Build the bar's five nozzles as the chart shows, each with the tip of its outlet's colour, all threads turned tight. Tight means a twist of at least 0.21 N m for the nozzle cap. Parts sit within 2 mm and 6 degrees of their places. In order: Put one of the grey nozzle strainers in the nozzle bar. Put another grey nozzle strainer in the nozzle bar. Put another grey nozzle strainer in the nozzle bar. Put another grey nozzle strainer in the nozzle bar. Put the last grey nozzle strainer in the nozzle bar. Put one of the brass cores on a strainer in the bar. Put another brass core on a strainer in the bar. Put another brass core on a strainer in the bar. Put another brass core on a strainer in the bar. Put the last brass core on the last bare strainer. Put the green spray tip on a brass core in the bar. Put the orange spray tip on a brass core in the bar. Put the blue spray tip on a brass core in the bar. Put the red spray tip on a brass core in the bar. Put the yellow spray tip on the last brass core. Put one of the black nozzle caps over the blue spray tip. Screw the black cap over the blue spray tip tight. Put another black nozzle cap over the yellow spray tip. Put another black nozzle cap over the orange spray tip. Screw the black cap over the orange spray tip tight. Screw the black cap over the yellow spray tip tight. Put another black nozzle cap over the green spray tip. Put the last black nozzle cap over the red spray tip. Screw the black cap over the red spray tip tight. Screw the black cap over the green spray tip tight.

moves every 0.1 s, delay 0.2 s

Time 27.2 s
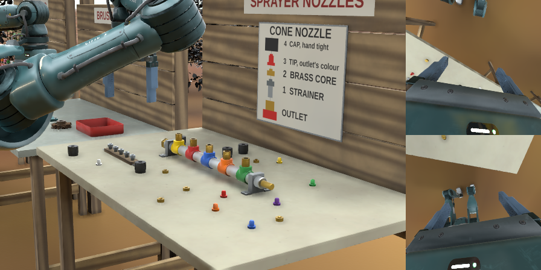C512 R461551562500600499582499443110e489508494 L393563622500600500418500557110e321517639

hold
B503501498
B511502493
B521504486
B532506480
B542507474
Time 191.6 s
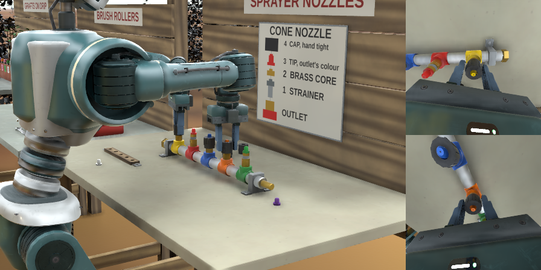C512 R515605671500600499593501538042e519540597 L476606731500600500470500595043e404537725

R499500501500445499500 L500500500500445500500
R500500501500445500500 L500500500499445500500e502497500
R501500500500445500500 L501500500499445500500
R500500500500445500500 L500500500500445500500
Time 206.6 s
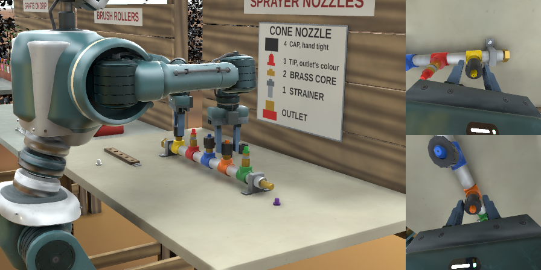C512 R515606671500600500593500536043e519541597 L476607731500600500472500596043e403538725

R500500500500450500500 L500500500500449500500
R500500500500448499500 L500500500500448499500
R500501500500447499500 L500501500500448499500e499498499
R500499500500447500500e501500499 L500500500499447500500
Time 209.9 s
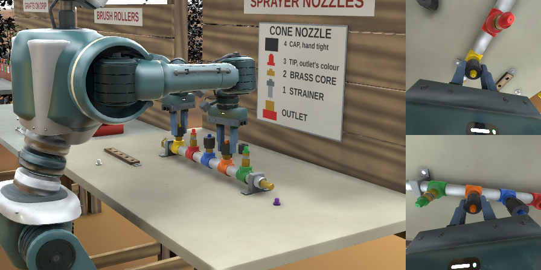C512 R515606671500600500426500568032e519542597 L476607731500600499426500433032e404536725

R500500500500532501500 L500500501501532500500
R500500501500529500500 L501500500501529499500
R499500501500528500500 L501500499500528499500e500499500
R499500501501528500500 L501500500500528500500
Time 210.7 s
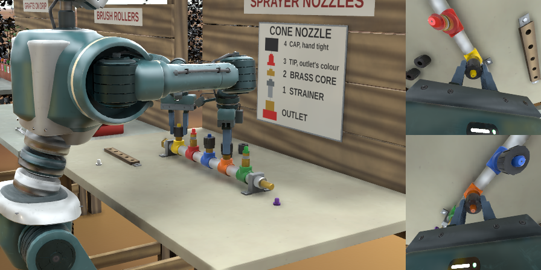C512 R515607671501600499515500599032e519541597 L476607731500600500403500524033e404537725

R500500501500502500516 L501500500500502500516
hold
hold
L499500500
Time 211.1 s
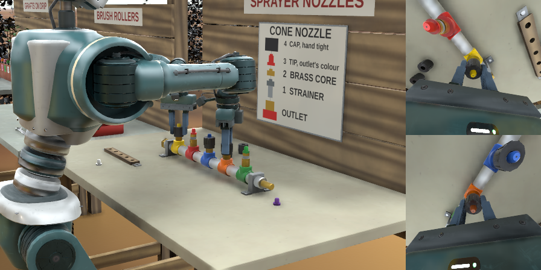C512 R515606671500600500521500598036e519542597 L476607731500600500405500530033e404537725

L499500500
hold
R500499500 L500499500
R500492500 L500491500
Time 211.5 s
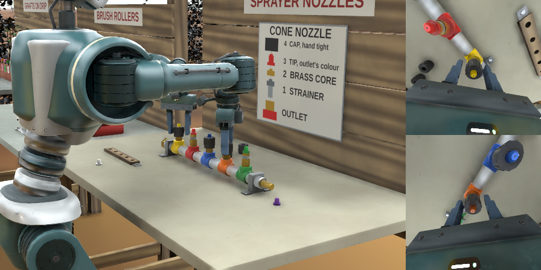C512 R515606671500600500522500598048e519542597 L476607731500600500405500531048e404537725

R500483500 L500481500
R501471497500496500500 L501470500500497500500
R504464494500488500500 L506463501499492500500
R511470487500473500500 L517470504495476500500e518488496
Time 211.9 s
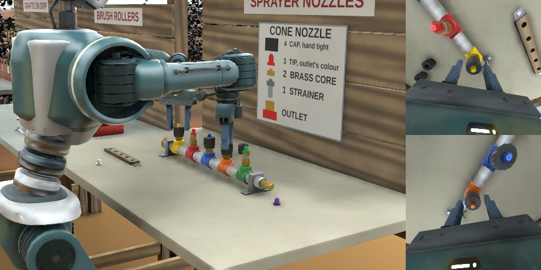C512 R515601671500600500521500598048e519540597 L476601731500600500405500530048e403535725

R516482480500459500500 L529484507491461501500e530494493
R519492477500452500500 L536500508490453500500e533503492
R519497477500451500500 L538512508490450498500e530509492
R518499477500450500500 L538517510490449495500e524511493
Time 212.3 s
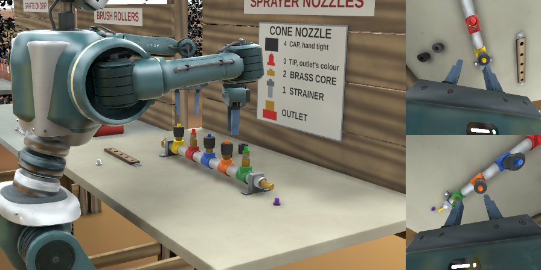C512 R521590664500600500475500597048e523534591 L485591734501600491401500488048e410531723

R518499477500450499500 L539518511491449494500
R518499476500450499500 L540518512493449492500
R518499476500450500500 L540518513495449491500
R518499476500450500500 L540518515496449490500
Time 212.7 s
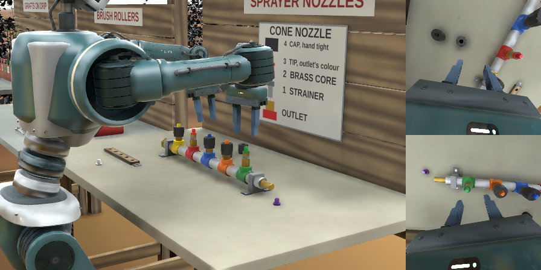C512 R529590655501600500416500555048e528534581 L502597739518597485436500423048e422536720

R518499477500451499500 L540518516498449489500
R519499477499451499500 L539518517501450489500
R519499476499450500500e504499481 L536518516502452490500
R519499476500450500500e503497478 L531517514503458491500
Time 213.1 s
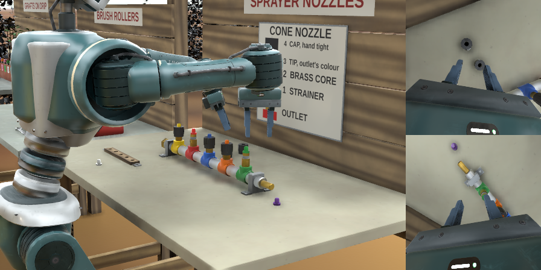C512 R537589644500600501401501484048e531535570 L519605746538593503507500400048e429540717

R518499476500450500500 L524516512504466493500
R518499477500450500500 L514515507503479496500
R518499477500450500500 L506513503502491498500
R518500476500451499500 L501508501
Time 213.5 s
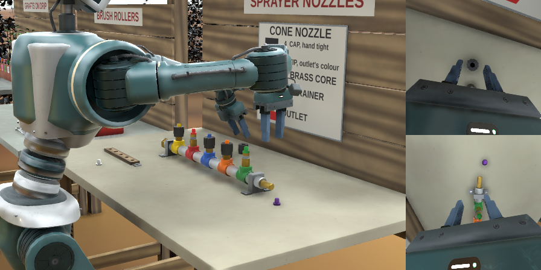C512 R545589634500600500439500421048e533535561 L531612752539587529560500420048e441544710

R518499477500451499500
R518498477499452499500
R516499479499455500500 L500501501500500500500
R513499483500462500500
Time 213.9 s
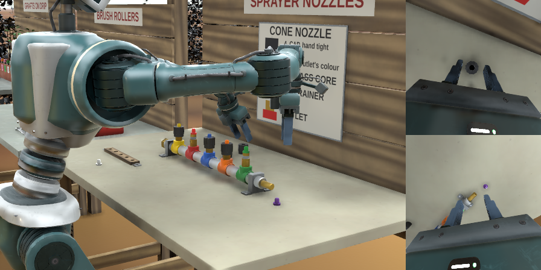C512 R553588624500600501507501400048e534536553 L531614752538587532564500423048e444546707

R511499486500470500500 L500500500
R509500489500477500500
R507500492500482500500
R504500495500489499500
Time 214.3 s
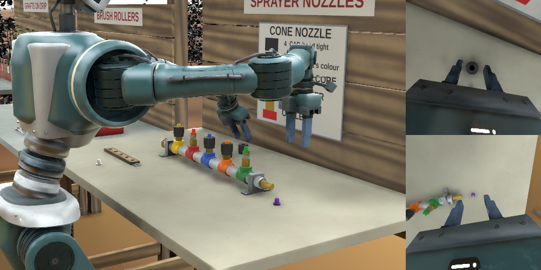C512 R559588617499600500556500417048e534537547 L531615752538587532564500423048e444546707

hold
hold
hold
L500508500
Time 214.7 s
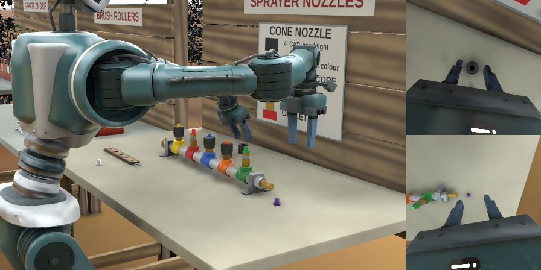C512 R560588615500600500567500426048e533537545 L531614752538587532564500423048e444546707

L500516500
L500521499
L500520499
L500514500
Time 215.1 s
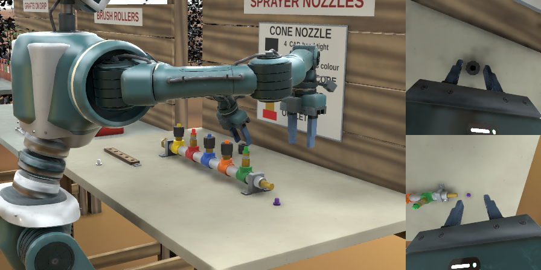C512 R560588616500600500567500426048e533537546 L531619752538587532564500423048e444549707

L500508500
L500503500
hold
hold
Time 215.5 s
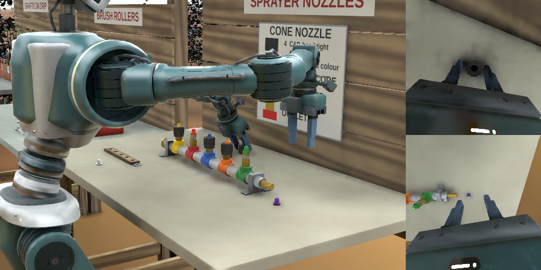C512 R560588616500600500567500426048e533537546 L531624752538587532564500423048e446553705

L500500500500500500460
L500500500500500500460
L500500500500500500460
L500500500500500500463
hold
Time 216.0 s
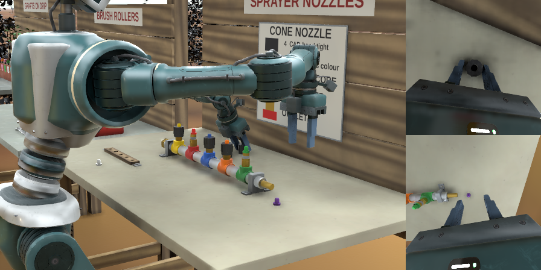C512 R560588616500600500567500426048e533537546 L531624752538587532564500423037e446553705

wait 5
L500499500
L500492498
L500484494
L499480480e491472510
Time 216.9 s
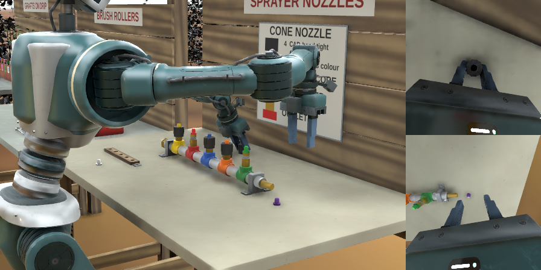C512 R560588616500600500567500426048e533537546 L531624752538587532564500423032e446553705

L496481464
L495481455
L494482451
L494481449
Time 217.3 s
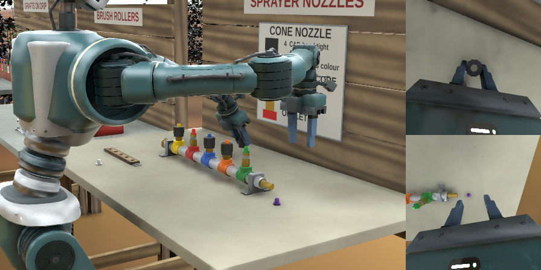C512 R560588616500600500567500426048e533537546 L531616741539586532564500423032e442542709

L495482449
L496482449
L495482448
L495481449
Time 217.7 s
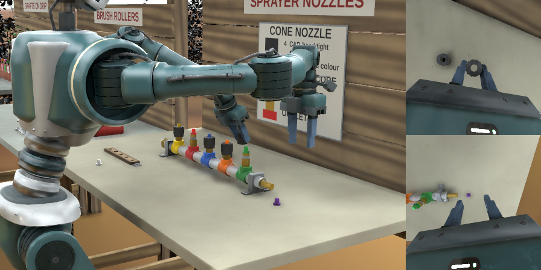C512 R560588616500600500567500426048e533537546 L529608719538587532564500423032e440530709

L495481449e508480487
L495482449e510482485
L494482449e511483483
L495482449e511484482
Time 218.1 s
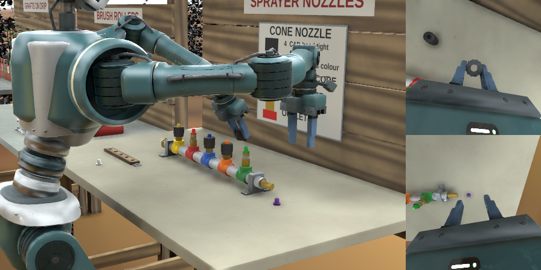C512 R560588616500600500567500426048e533537546 L527600697538587532564500423032e443522705

L495482449e512485480
L494483449e512486478
L494483450e512487476
L495483450e512488475
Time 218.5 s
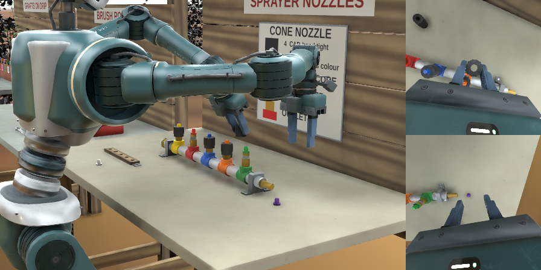C512 R560588616500600500567500426048e533537546 L525592675538587532564500423032e448515697

L495486453e512490475
L496498462
L497511474
L499516486
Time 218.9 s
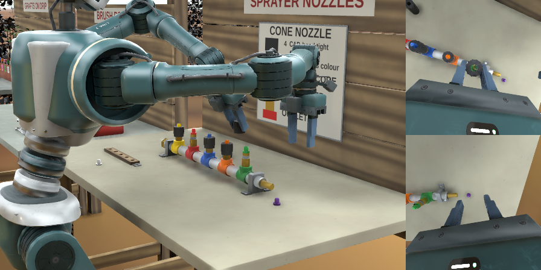C512 R560588616500600500567500426048e533537546 L524585654539586532564500423032e454509687

L500513496
L500507500
hold
hold
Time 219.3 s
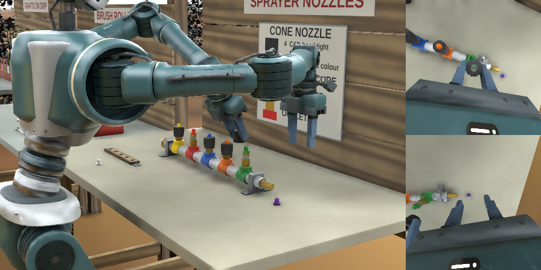C512 R560588616500600500567500426048e533537546 L523591649538587532564500423032e458512682

hold
L504501504
L508502507
L510503509
L510503509
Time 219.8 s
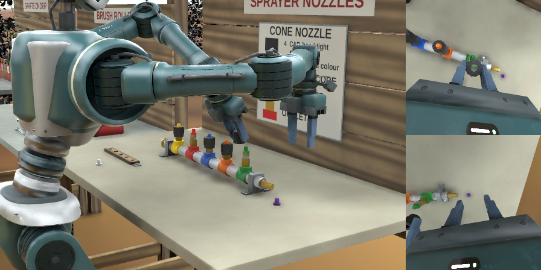C512 R560588616500600500567500426048e533537546 L524591649538587532564500423032e458512682

L508503506
L505505503
L503510501
L501514501
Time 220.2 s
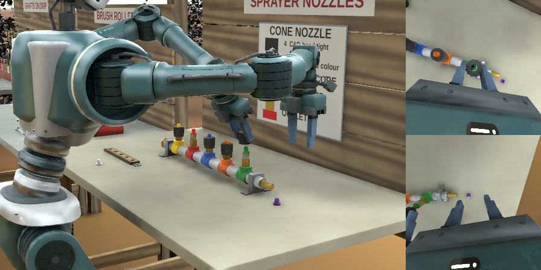C512 R560588616500600500567500426048e533537546 L528593653538587532564500423032e458515683

L500517500
L500517500
L500513499
L499509499
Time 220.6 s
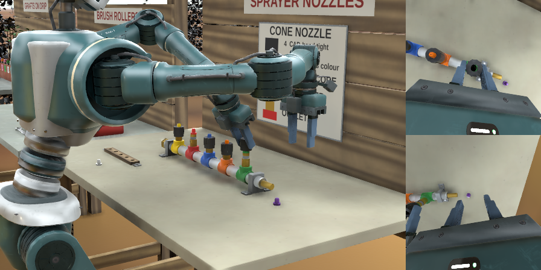C512 R560588616500600500567500426048e533537546 L528599653538587532564500423032e460518683

L500507500
L500506501
L500504500
hold
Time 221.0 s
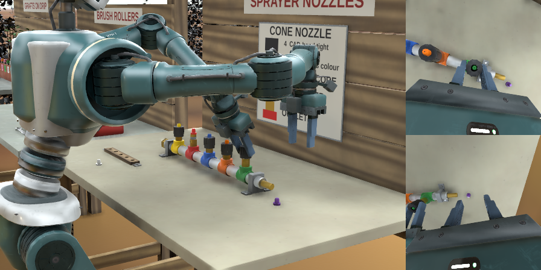C512 R560588616500600500567500426048e533537546 L528603653538587532564500423032e461521682

hold
L500501501500500500516
L500500501
hold
L500498500
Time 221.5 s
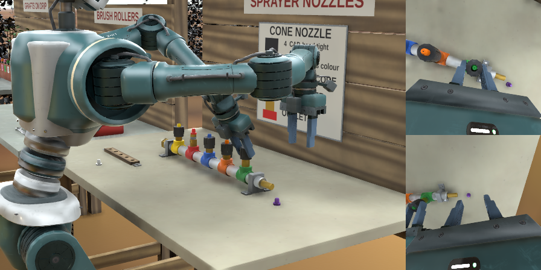C512 R560588616500600500567500426048e533537546 L528604653538587532564500423035e461521682

L500491500
L500483500
L499471503e492481503
L499466509499499501500e488479507
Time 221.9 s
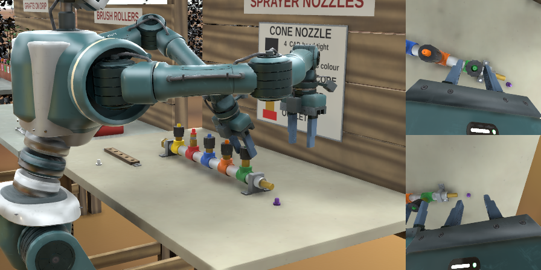C512 R560588616500600500567500426048e533537546 L528602653538587532564500423048e460520682

L497477526498496502500
L496496544497492504500
L495508552496491505500
L494513552496491505500
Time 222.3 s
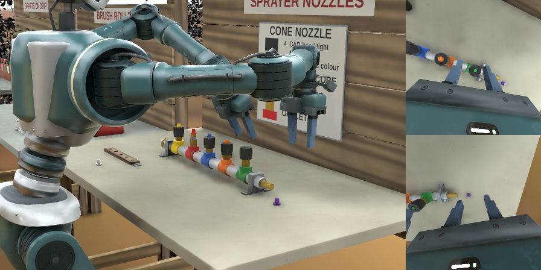C512 R560588615500600500567500426048e533537546 L528591658537588532566500425048e456513686

L494515552496491504500
L495515551495491504500
L495515552495491504500
L494514551496491504500e489512516
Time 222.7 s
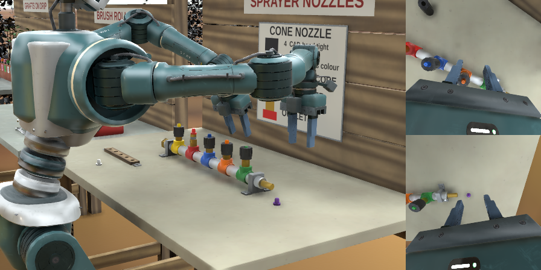C512 R560588616500600500567500426048e533537545 L524595681526592530575500434048e449518698

L494514551496491503500e490512514
L495514551495491503500e491514512
L495515551495491503500
L495514550495491503500
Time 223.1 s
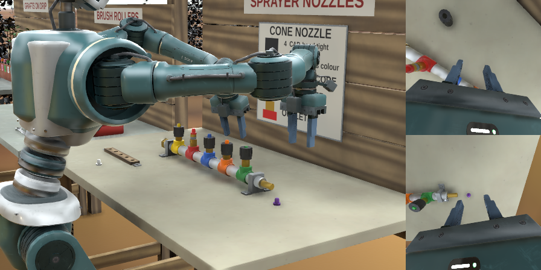C512 R560588616500600500567500426048e533537545 L521602703517595526584500445048e444524705

L495514549495491503500
L495514547495492502500
L496514539496493502500
L497513530497495501500
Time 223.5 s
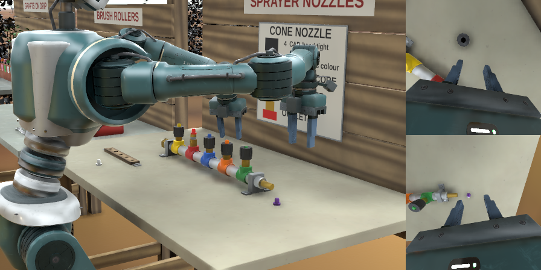C512 R560588616500600500567500426048e533537545 L519608725510598520590500457048e442532708

L498513517499497501500
L499512508
L500507501
hold
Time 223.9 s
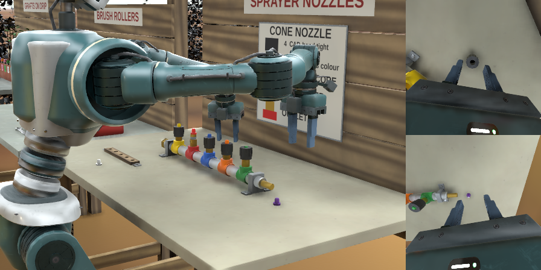C512 R560588616500600500567500426048e533537545 L517614738506599516593500465048e444541707

hold
hold
L501508500
L501516500
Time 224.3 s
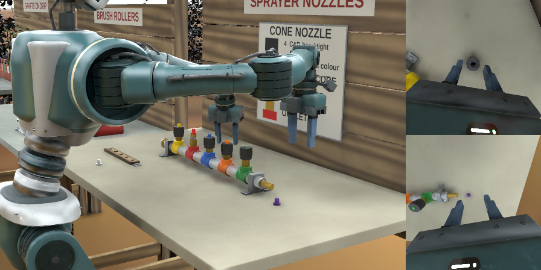C512 R560588616500600500567500426048e533537546 L517615738506598516594500465048e445542707

L500520500
L500518500
L500514500
L500508500
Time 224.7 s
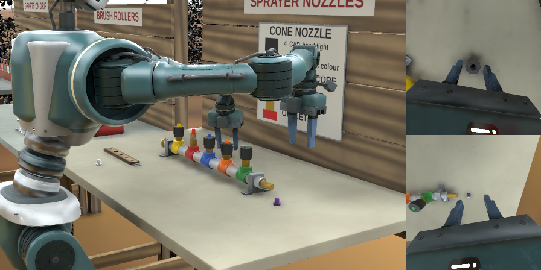C512 R560588616500600500567500426048e533537546 L517621739506598516594500465048e446545705

L500503500
hold
hold
R494500506500497500500 L500500500500500500460
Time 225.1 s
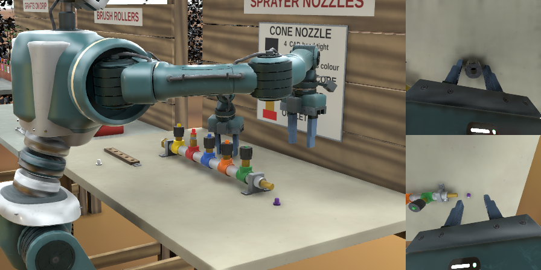C512 R560588616500600500567500426048e533537546 L517625739506598516594500465048e447548704

R487501515500492500500 L500500500500500500460
R477502526499486500500 L500500500500500500460
R469503534499482500500 L500500500500500500462
R464503540500480500500
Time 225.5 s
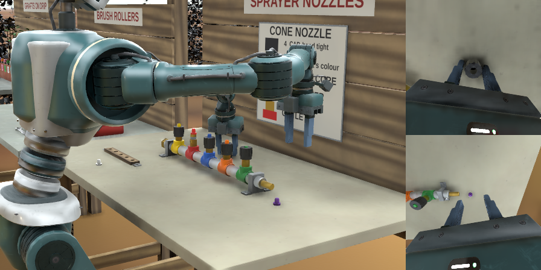C512 R558588618500600500571500429048e534537547 L517625738506598516594500465038e447548704

R463502541501479500500 L500499500
R463502541500478500500 L500493500
R464503540500479500500e494497536 L499485500500499500500
R469505535500482500500 L497474498500497499500e491480510
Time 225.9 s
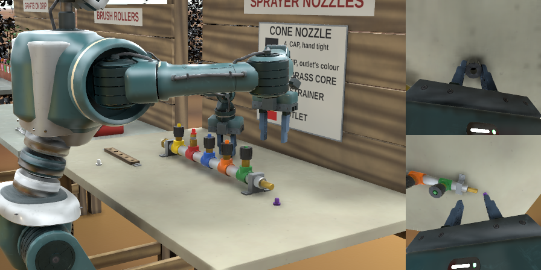C512 R543589634500600500588500453048e533537560 L517625738506598516594500465032e447548704

R476506527500486500500e494502526 L494465494500495500500e488470510
R486508516501492500500 L488459487500490500500
R494512506500496501500 L480464480499484500500
R499507501 L475466476499480500500
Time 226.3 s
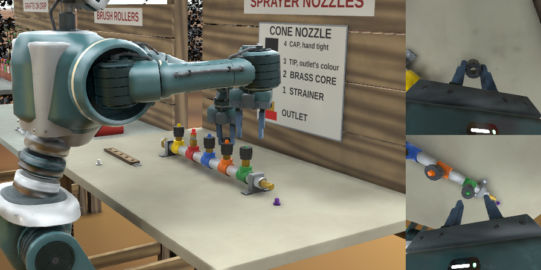C512 R529591649501600499598499479048e530536574 L516614737506598517595500468032e443539708

L472469472500478501500
L471471470500476501500
L470472469499476501500
L471473470499476501500
